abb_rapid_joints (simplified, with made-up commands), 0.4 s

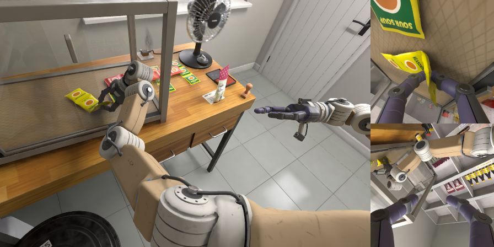R joints 74 19 -66 91 -29 36 18, 350 105 323, -31 95 1, -76 -26 60, 45, tips 0 -31 146, 0 31 147. L joints 48 42 -26 65 22 -107 18, 443 652 92, -11 64 -76, -67 -61 -43, 0, tips 0 3 146, 0 -14 150. Torso joints 582. Camera -53 314 674, 65 0 -76, 17 -98 14
T_ROB_R: MoveAbsJ [74.2,18.9,-66.0,90.7,-29.3,35.9,18.4], v10, fine, tool0;
T_ROB_R: g_MoveTo 45.4;
T_ROB_R: Set_thumb [0.0,-31.2,145.9];
T_ROB_R: Set_index [0.0,30.8,146.8];
T_ROB_L: MoveAbsJ [48.1,42.0,-26.5,65.4,22.2,-107.2,17.7], v10, fine, tool0;
T_ROB_L: g_MoveTo 0.4;
T_ROB_L: Set_thumb [0.0,3.1,146.3];
T_ROB_L: Set_index [0.0,-13.8,150.2];
Set_torso [581.5];

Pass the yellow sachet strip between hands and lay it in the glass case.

T_ROB_R: MoveAbsJ [74.2,18.9,-66.1,90.7,-29.3,35.9,18.4], v10, fine, tool0;
T_ROB_R: g_MoveTo 45.2;
T_ROB_R: Set_thumb [0.0,-31.1,145.6];
T_ROB_R: Set_index [0.0,30.9,146.8];
T_ROB_L: MoveAbsJ [45.7,41.4,-24.7,66.4,23.1,-106.2,17.4], v40, fine, tool0;
T_ROB_L: g_MoveTo 0.0;
T_ROB_L: Set_thumb [0.0,-5.7,143.0];
T_ROB_L: Set_index [0.0,7.8,141.2];
